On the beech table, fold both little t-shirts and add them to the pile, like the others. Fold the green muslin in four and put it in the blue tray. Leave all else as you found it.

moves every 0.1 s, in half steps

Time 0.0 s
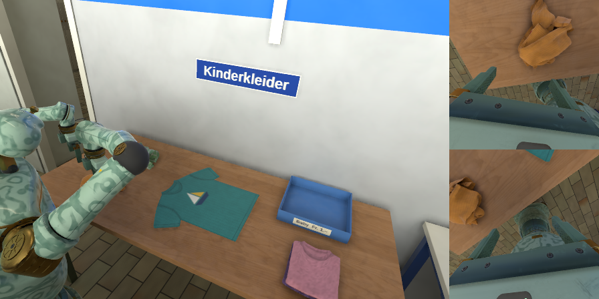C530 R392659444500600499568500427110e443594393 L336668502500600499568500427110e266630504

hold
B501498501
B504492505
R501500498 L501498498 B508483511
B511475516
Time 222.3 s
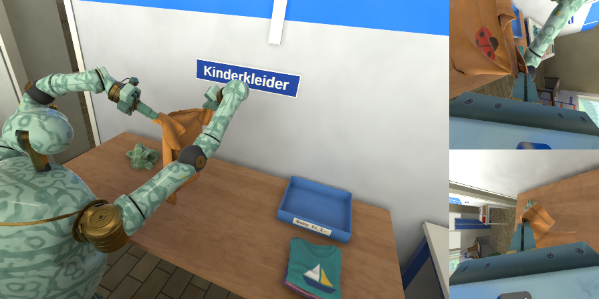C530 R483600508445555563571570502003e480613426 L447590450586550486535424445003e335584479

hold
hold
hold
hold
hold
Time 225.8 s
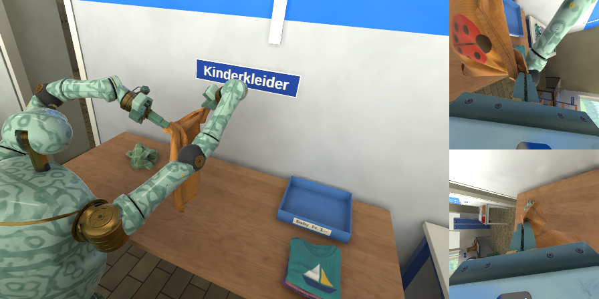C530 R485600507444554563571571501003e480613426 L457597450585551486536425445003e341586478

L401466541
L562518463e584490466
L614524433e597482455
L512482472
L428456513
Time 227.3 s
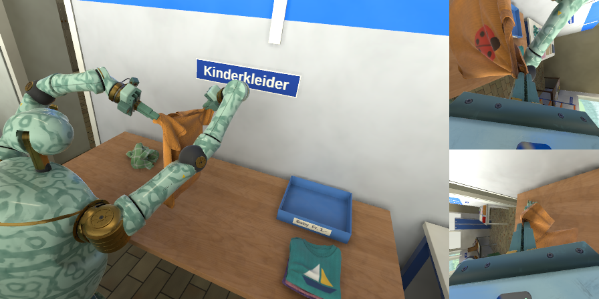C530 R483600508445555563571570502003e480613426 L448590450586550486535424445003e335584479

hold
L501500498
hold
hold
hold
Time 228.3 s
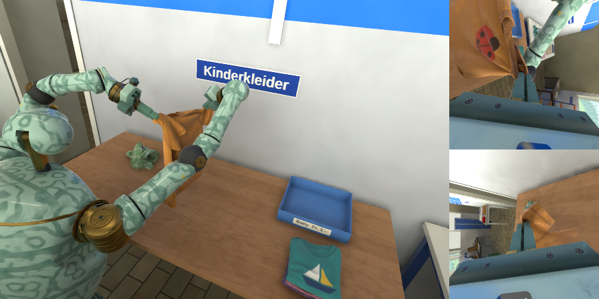C530 R483600508445555563571570502003e480613426 L448590450586550486535424445003e335584479

hold
hold
hold
hold
hold
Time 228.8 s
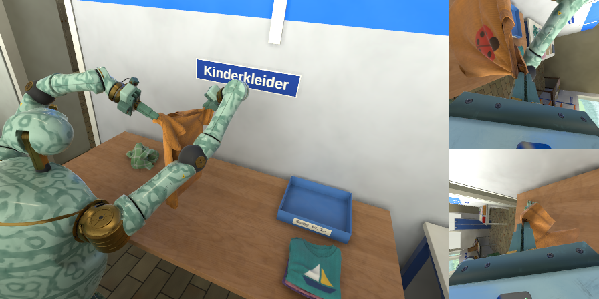C530 R483600508445555563571570502003e480613426 L448590450586550486535424445003e335584479

hold
hold
hold
hold
hold
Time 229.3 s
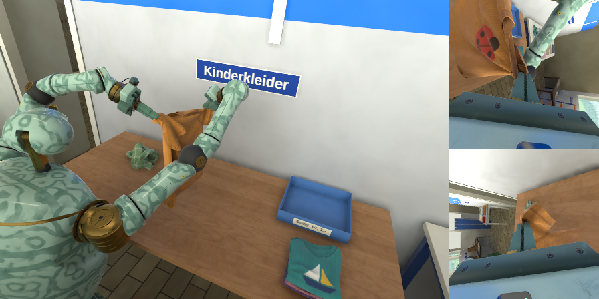C530 R483600508445555563571570502003e480613426 L448590450586550486535424445003e335584479

hold
hold
hold
hold
hold
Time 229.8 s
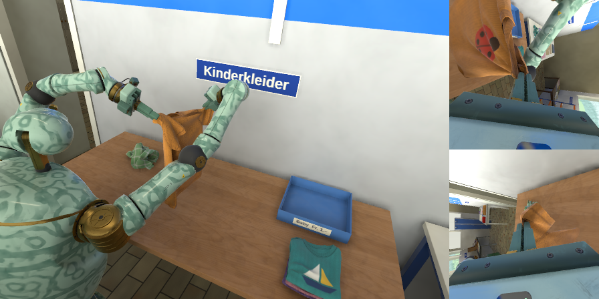C530 R483600508445555563571570502003e480613426 L448590450586550486535424445003e335584479

hold
hold
hold
L459504528
L442512545
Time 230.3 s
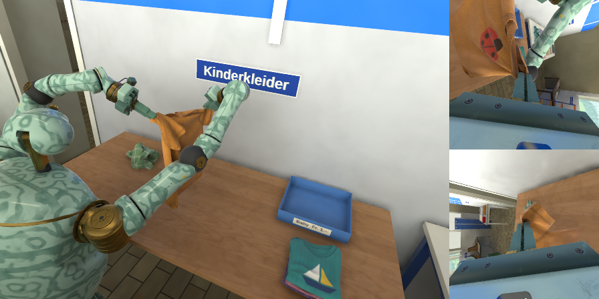C530 R484600507445554563571570502003e480613426 L443591454586549486535424445003e332585481

L541532497
L639546443e630492453
L540510481
L380460553
L432478528
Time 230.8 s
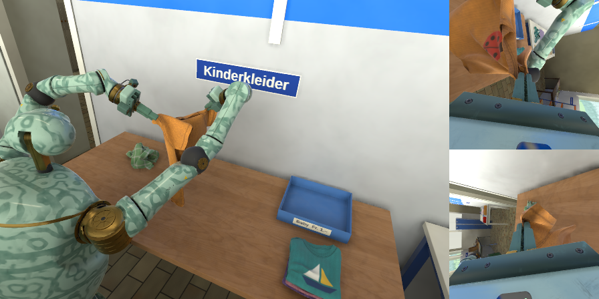C530 R483600508444554563571571502003e480613426 L442591457587548486534423445003e331587482

L603534450e610492457
L583524460
L413470537
L392458540
L519498472
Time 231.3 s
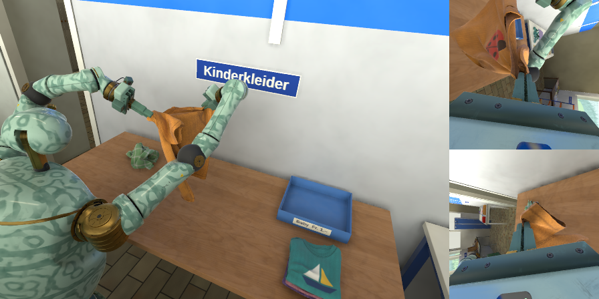C530 R480599509445555562572570502003e480613426 L442591456586548486534423446003e330587482

L580510444
L527490472
L468476504
hold
hold
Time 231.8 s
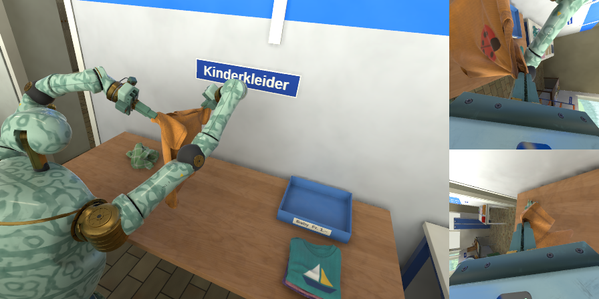C530 R481599508445555563571570502003e480613426 L446590451586549486534424445003e335584479

hold
hold
hold
L493496500
L496498499
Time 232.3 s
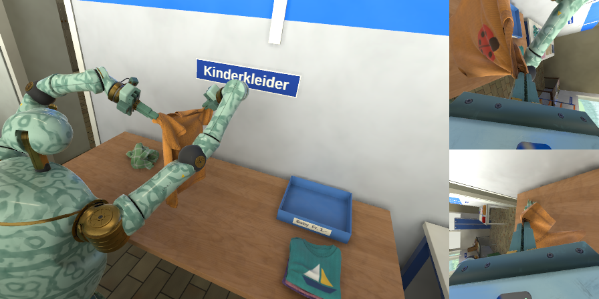C530 R483600508445555563571570502003e480613426 L447590450586549486535424445003e335584479

L494498501
L493496500
hold
hold
L500500500
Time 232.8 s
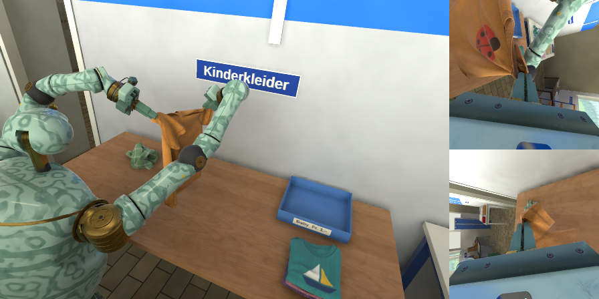C530 R483600508445555563571570502003e480613426 L447590451586550486535424445003e334584479

hold
hold
B500499500
B502491500
B506477500
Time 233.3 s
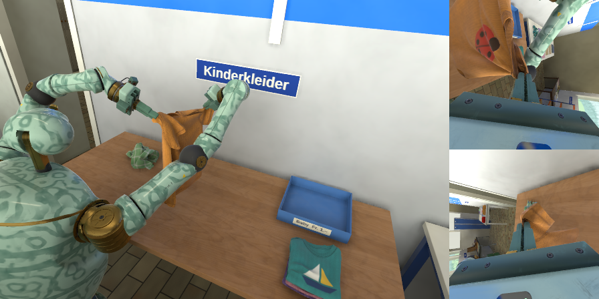C530 R484599507445555563571570501003e481613426 L448589451586549486534424445003e336585479

B510463501
B512453501
B513450501
B512454501
B510463501
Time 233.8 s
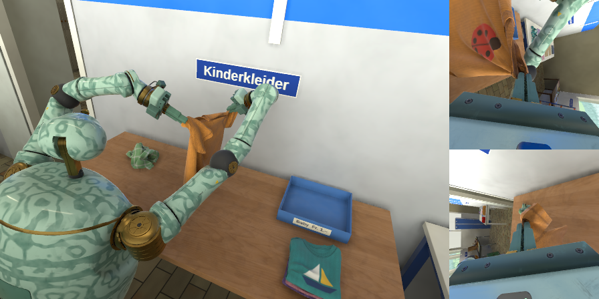C530 R510600503444554563571571502003e505613422 L474590446586550486535424445003e359585475

B506478501
hold
hold
hold
hold
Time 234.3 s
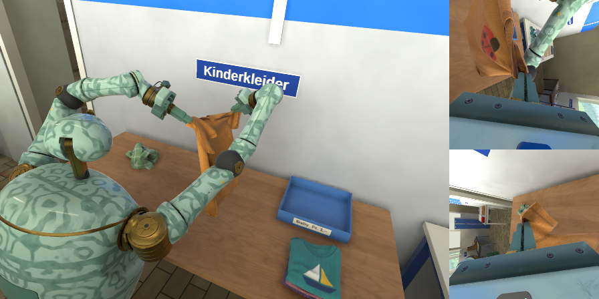C530 R513600503444555563571570502003e510613421 L477590445586549486535424445003e364585474

hold
hold
hold
hold
hold
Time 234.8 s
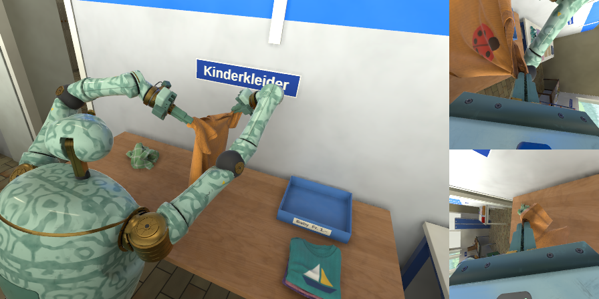C530 R513600503444555563571570502003e510613421 L477590445586550486535424445003e365585474

hold
hold
hold
hold
hold
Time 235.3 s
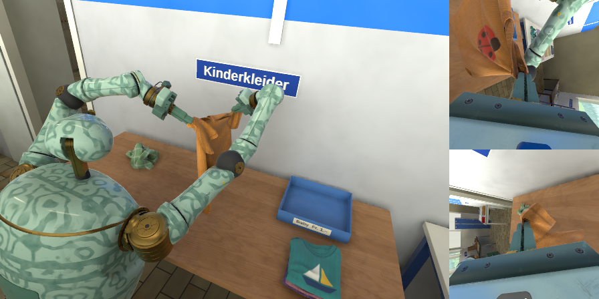C530 R513600503444555563571570502003e510613421 L477590445586550486535424445003e364585474

hold
hold
hold
hold
hold
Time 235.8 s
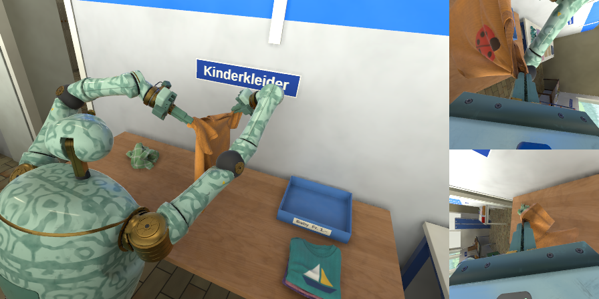C530 R513600503444555563571570502003e510613421 L477590445586550486535424445003e364585474

hold
hold
hold
hold
hold
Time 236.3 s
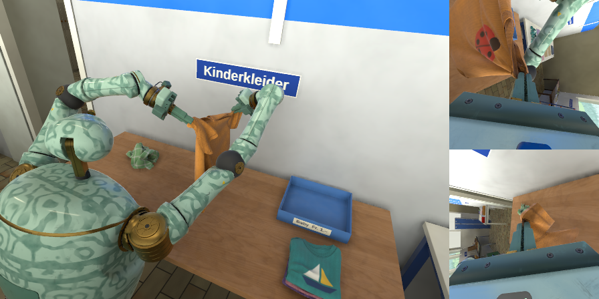C530 R513600503444555563571570502003e510613421 L477590445586550486535424445003e364585474

hold
hold
hold
hold
hold
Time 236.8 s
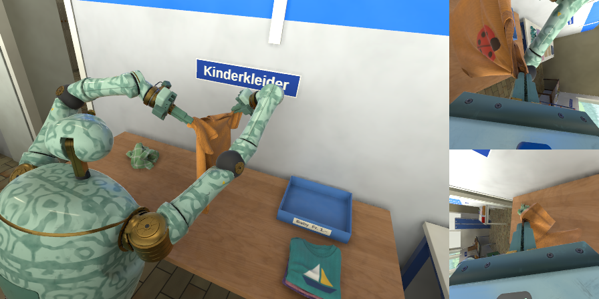C530 R513600503444555563571570502003e510613421 L477590445586550486535424445003e364585474

hold
hold
hold
hold
hold
